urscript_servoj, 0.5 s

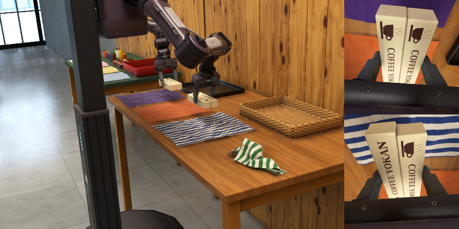R joints 18 44 -44 108 -73 -31 33, 351 -113 104, 0 34 -94, -100 0 0, 63. L joints 27 71 -58 105 -58 -6 21, 360 271 101, 0 -34 -94, 100 -1 0, 63. Torso joints 880. Base. Camera -438 -1643 588, 37 88 -30, 91 -40 -6
servoj([0.3102, 0.7694, -0.7679, 1.8910, -1.2751, -0.5390, 0.5768]) # right
rq_move(108) # right
servoj([0.4768, 1.2340, -1.0142, 1.8336, -1.0068, -0.0991, 0.3601]) # left
rq_move(108) # left
set_torso([0.880])
set_base([0.000, 0.000, 0.0000])

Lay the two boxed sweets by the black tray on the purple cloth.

servoj([0.3086, 0.7720, -0.7663, 1.8959, -1.2752, -0.5376, 0.5786]) # right
rq_move(114) # right
servoj([0.4755, 1.2384, -1.0131, 1.8374, -1.0053, -0.0966, 0.3608]) # left
rq_move(114) # left
set_base([-0.009, 0.013, 0.0015])
